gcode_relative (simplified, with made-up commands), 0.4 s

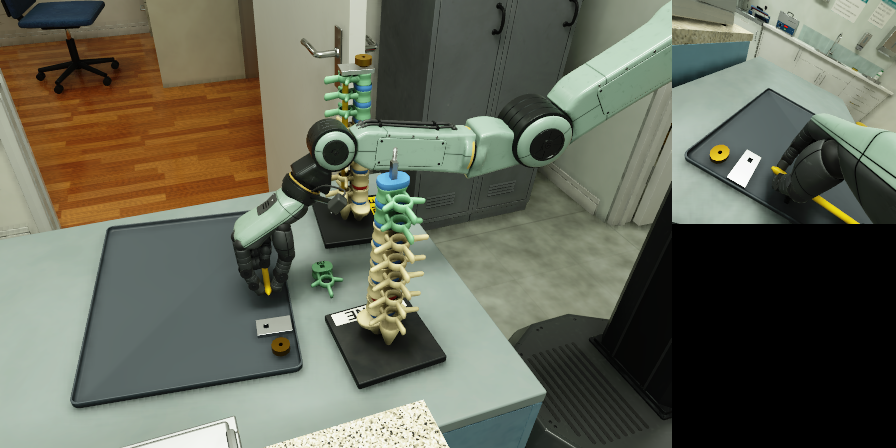R 877 -59 51, 2 17 -99, 99 -12 0, 0, tips 19 43 149, 22 69 150, 8 53 83, -13 49 74. Base. Camera 984 610 686, -26 -75 -60, -95 32 0

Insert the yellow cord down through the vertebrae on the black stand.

G91 G1 X-2.3 Y-14.9 Z61.1
